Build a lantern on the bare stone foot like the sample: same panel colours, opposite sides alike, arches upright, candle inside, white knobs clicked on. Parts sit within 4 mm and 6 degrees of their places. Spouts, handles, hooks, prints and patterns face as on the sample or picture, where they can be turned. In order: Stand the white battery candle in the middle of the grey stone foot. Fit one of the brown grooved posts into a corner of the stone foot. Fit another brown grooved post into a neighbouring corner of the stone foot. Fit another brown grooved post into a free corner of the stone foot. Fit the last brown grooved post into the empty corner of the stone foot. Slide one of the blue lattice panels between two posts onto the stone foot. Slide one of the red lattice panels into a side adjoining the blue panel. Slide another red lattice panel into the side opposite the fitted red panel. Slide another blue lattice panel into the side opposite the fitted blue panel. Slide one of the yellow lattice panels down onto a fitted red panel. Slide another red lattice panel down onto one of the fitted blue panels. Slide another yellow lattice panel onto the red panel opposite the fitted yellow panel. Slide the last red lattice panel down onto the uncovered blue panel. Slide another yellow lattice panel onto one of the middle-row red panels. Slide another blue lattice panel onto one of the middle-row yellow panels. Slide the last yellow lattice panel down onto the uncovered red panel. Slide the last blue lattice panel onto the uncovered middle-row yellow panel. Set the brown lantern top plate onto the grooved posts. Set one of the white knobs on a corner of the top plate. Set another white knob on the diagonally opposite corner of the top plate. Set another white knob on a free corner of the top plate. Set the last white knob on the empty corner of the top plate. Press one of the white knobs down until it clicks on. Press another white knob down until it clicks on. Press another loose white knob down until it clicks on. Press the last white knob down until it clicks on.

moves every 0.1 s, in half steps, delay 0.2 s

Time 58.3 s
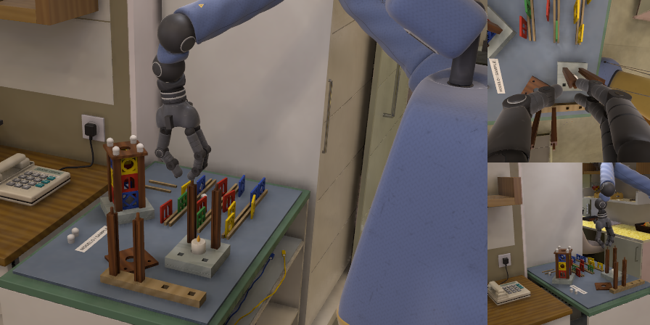C522 R469667640516598493591482463022t500477676i515522679m485522679e551540680

hold
R500486494501498501500t500495500i500505499m500504500
R496476490500496503500
R487474471498488504500i500504500
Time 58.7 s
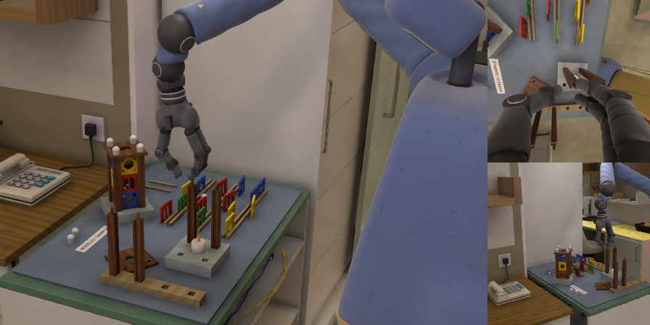C522 R469667640516598493591482463022t500477676i515521679m485522678e551540680

R476480448500478506500
R463488422500466508500e460486458
R452496405498458510500e451488450
R448498395500452511500e445492445
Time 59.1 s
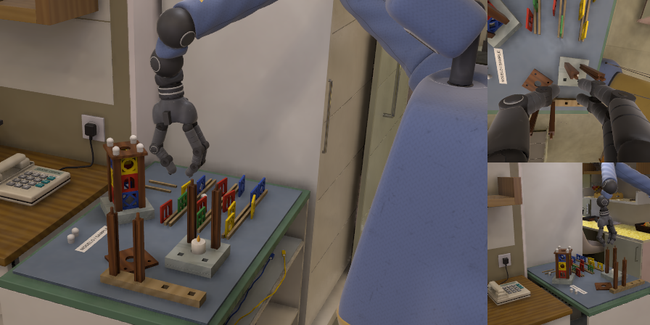C522 R467663636514599494594484469031t500473676i515526678m485525678e550537677

R447498391500450514500e444492440
R448498392501450513500
R451500401501454513500
R459508415501462510500
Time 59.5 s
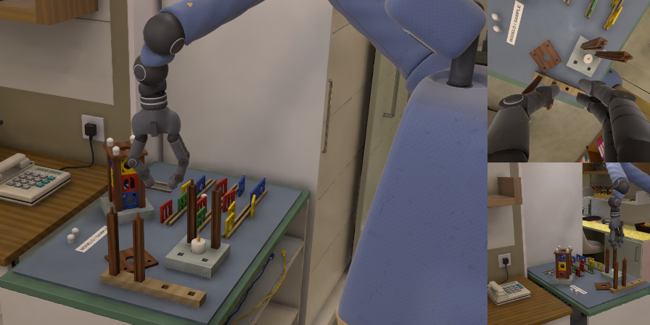C522 R455663613508600498600493505031t500472676i515526678m485526678e539534664

R469516435501470507500
R483520464500484506500
R495520486500494503500
R500512497
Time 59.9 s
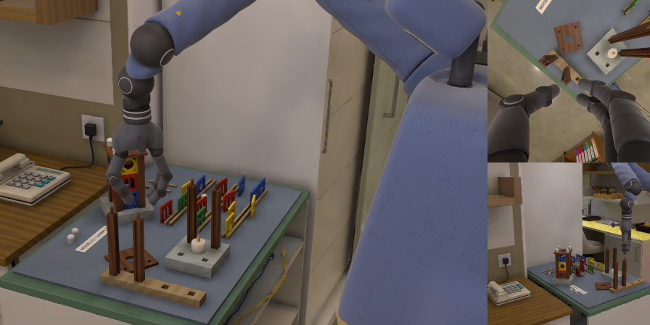C522 R445664595501600500594499534031t500472676i515526678m485526678e529533652

R500504497
hold
hold
hold
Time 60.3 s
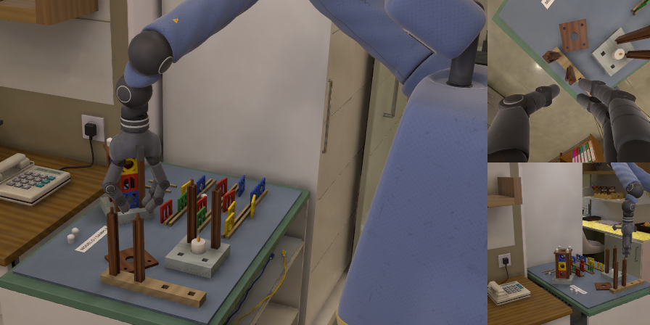C522 R444668594500600500593500537031t500472676i515526678m485526678e527535651

hold
R498506504500498500500
R497516508500496500500
R497530506500496500500e489518502
R497542503e484524501
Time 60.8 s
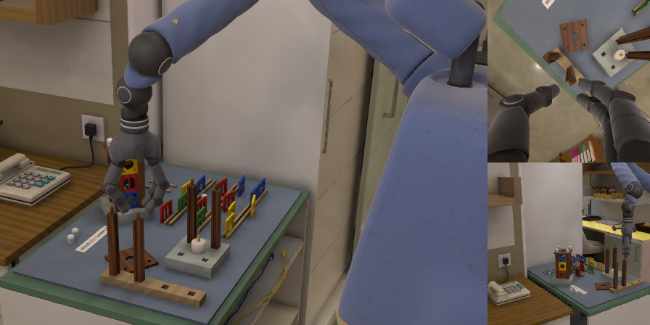C522 R444669595500600500593500538031t500472676i515526678m485526678e527535652

R499548499
R500548497
R501536499
R501524499
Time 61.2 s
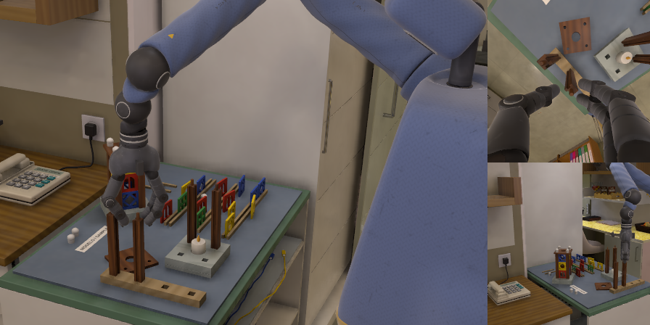C522 R444678596500600500592500539031t500472676i515526678m485526678e524540652

R500510497
hold
hold
hold
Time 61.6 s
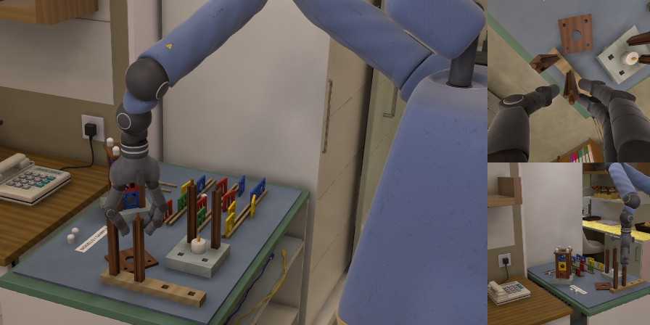C522 R444683596500600500592500539031t500472676i515526678m485526678e522544653

hold
R501498499500502500500t500507501i500491500m500492500
R501498499500504500500t500511501i500489500m500489500
R500498497500504500500t500505500i500499500m500498500
R500498497t500508497i500493498m500493498
Rt500515494i500487496m500487496
